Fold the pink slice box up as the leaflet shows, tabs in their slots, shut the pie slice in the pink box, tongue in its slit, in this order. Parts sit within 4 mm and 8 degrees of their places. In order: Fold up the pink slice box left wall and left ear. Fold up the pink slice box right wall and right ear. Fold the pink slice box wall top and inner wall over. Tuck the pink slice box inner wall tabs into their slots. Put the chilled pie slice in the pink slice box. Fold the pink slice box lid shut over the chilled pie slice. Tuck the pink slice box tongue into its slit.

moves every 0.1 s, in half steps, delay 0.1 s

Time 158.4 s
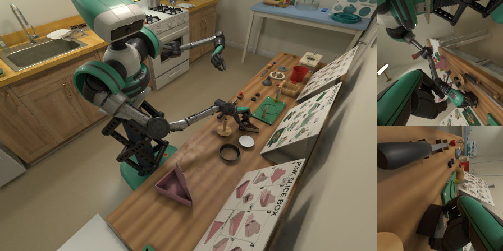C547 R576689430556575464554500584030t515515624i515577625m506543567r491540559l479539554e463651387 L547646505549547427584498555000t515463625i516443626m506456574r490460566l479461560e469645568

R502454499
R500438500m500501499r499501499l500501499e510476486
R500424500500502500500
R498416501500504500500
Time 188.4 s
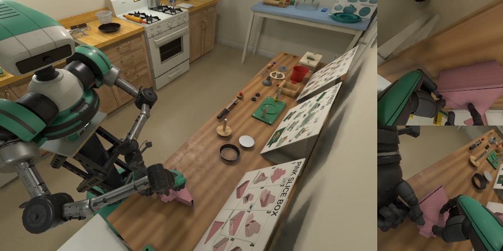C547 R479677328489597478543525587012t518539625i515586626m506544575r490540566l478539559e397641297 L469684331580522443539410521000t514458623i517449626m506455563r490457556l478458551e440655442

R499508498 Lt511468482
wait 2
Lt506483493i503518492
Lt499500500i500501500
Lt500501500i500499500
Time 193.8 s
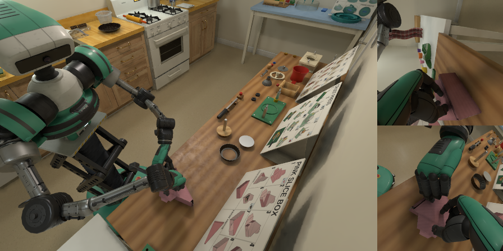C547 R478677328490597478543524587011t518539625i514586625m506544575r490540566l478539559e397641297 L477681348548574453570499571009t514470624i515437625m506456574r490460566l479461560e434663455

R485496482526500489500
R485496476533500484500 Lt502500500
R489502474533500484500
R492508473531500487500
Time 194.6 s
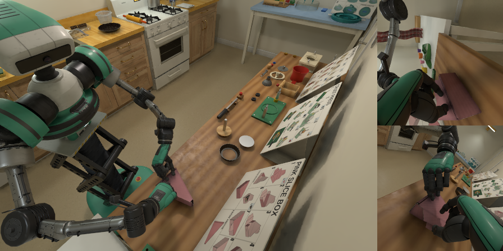C547 R474679321511597522543476587012t518539625i515587626m506544575r490540566l478539559e380650291 L477681348548574453570500571008t514470624i515437625m506456574r490460566l478461560e434663455

R496514482529502487500
R497514486529502485500
R499516490527500486500 Li500497501
R500516494527500486500 Lt503499500
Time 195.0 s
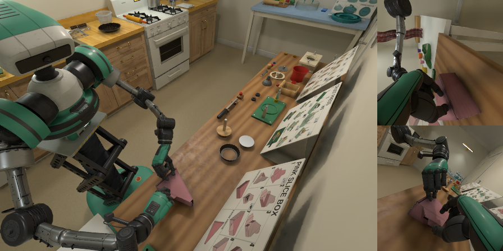C547 R473681319521589541540454579012t518539625i515587626m506544575r490540566l478539559e376655293 L477681348548574453570500571008t514470624i515437625m506456574r490460566l479461560e435663456

R502514495528500488500
R504512499524500489500 Li500496501
R503510503520500491500 Lt503500500
R504510505518500491500
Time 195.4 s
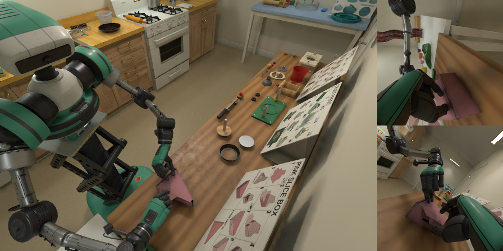C547 R473683320529578556535437569012t518539625i515587626m506544575r490540566l478539559e376659297 L477681348548574453570499571008t515470624i515437625m506456574r490460566l478461560e435663456

R506510504518498491500
R507508508518500491500
R508506512516500492500t499502499
R509504514513500495500t498504498
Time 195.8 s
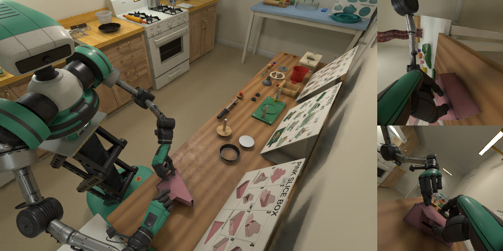C547 R474684322533568566530427561012t517538625i515587626m506544575r490540566l478539559e377663301 L477681348548574453570499571008t515470624i515437625m506456574r490460566l479461560e435663455

R508502512509500497500t498503498
R508500512506500498500t498504498
R508500510t498506497
R506500506t499509496
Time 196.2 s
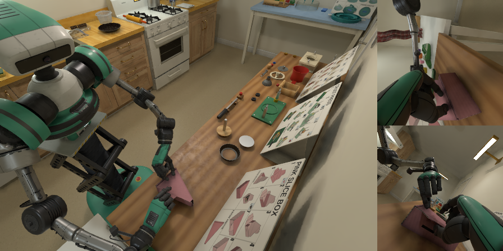C547 R475684324534564569529423557010t515541623i515587626m506544575r490540566l478539559e378664303 L477681348548574453570499571008t515470624i515437625m506456574r490460566l479461560e435663455

Rt499509496 Li500495501
Rt500509497 Lt504500500
hold
Rt499504500
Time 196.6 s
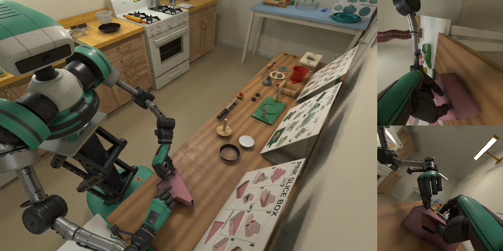C547 R476684325534564569529423557004t515547621i515587626m506544575r490540566l478539559e378664303 L477681348548574453570499571008t515470624i515437625m506456574r490460566l479461560e435663456

Rt498500502
R504502499t498496503
R498506494t498492503
R494510489t498490502
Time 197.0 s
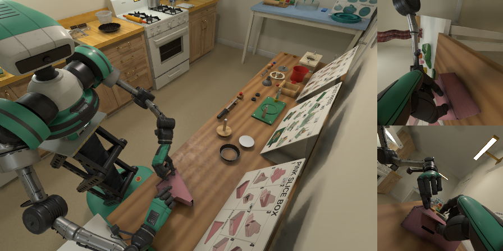C547 R475684325534564569529423557009t513542624i515587626m506544575r490540566l478539559e378664303 L477681348548574453570499571008t515469624i515437625m506456574r490460566l479461560e435663456

R491510482494500502500t500491501 L502522499
R492508477489500506500t504498500e489486481 Li500495502
R493502479484500510500t506503500
R495494480482500509500
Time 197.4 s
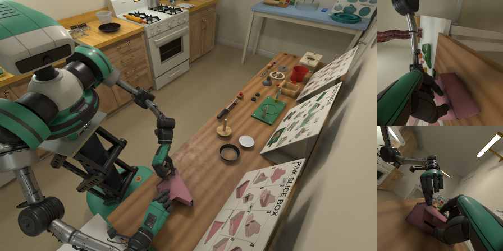C547 R473685321532570564532429563014t515536625i515587626m506544575r490540566l478539559e376662299 L477681348548574453570499571008t515470624i515437626m506456574r490460566l479461560e435663455

R498494488489500506500
hold
hold
R503502497500500500500 Lt504501501
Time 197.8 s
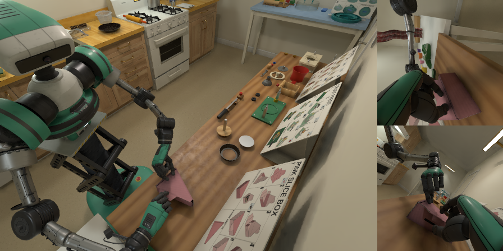C547 R472684319530574560533433566012t517538625i515587626m506544575r490540566l478539559e375660298 L477681348548574453570499571008t515470624i515437626m506456574r490460566l479461560e435663455

Li500494501
hold
R503502497
R505504496
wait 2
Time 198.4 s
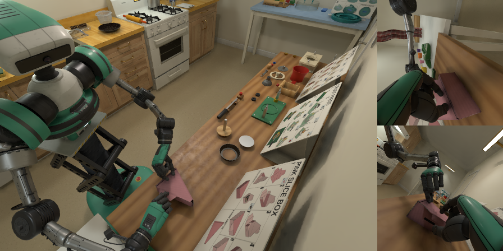C547 R473685319530574560533433566012t517538625i515587626m506544575r490540566l478539559e376660298 L477681348549574453570499571008t515469625i515437626m506456574r490460566l479461560e435663455

Li500494500
Lt503502500
R504492501493500505500
R508472504479500512500 Lt504503500i500495501
R511462507469500515500 Lt501498500i501500500
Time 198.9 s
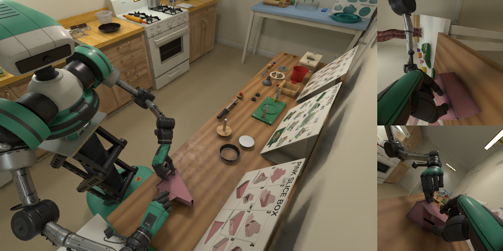C547 R473682319527579555536439571012t517538625i515587626m506544575r490540566l478539559e376658296 L478681348549574454570499572008t515469624i515436625m506456574r490460566l478461560e435663455

R510464511467500516500 Lt501491498i501507499m500500498r500500498l500500498
R511474519467500516500 Lt502484495i503514496m500500497r500500497l501500497
R515482524466500517500 Lt502482494i503516495m500500497r500500497
R516494528467500516500 Lt501492497i502512496m500500497r500500497l501499497
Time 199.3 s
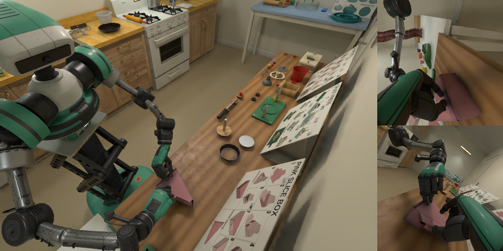C547 R475677322517593533542463583012t517538625i515587626m506544575r490540566l478539559e379652292 L477681347548574453570499571000t516455620i516441624m506456571r490460563l479461557e435663455

R514506527471500515500 Lt498515505i499495502m500500502r500500502l500500502
R511516519481500511500 Li499494502m500500502r500499503l500500502
R507520508 Lt499513504i499493503m500500502
R503522501502500499500t501501499 Lm500500502r500500502l500500502
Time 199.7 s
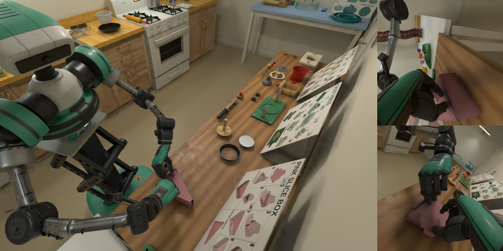C547 R477679326509598519544479587012t517538625i515587626m506544575r490540566l478539559e383650293 L477681348548574453570500571007t515468624i515437625m506456573r490459565l479461558e434663455

R501518496511500494500t500501499
R500516494516500492500t499500499
R501516496520500491500t498500499 Li500496501
R502516495522500490500t498500498
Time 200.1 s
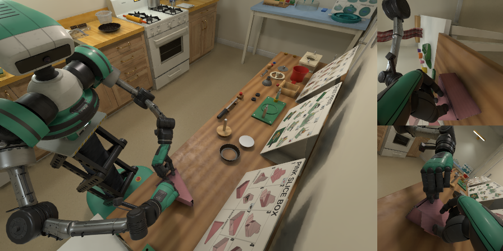C547 R476682326514595529542468585010t517540624i515587626m506544575r490540566l478539559e380653294 L477681348548574453570500571008t515470625i515438626m506456574r491460566l479461560e434663455

R503514497523500487500t498502498 Li500495501
R503510497519500489500t498504498 Lt501500499
Rt498506498e494504502
R504504499504500499500t498506499 Li499494501
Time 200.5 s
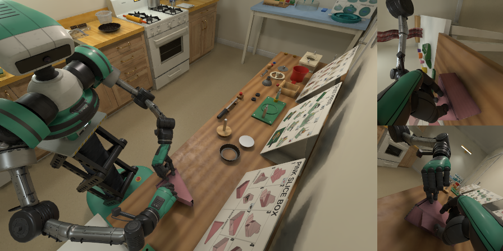C547 R476683326521589540540455580008t515543622i515587626m506544575r490540566l478539559e378656295 L477681348548574453570499571008t515470624i515438625m506456574r491460566l479461560e434663455

Rt499504499
hold
Lt500500501
R502504499506500498500
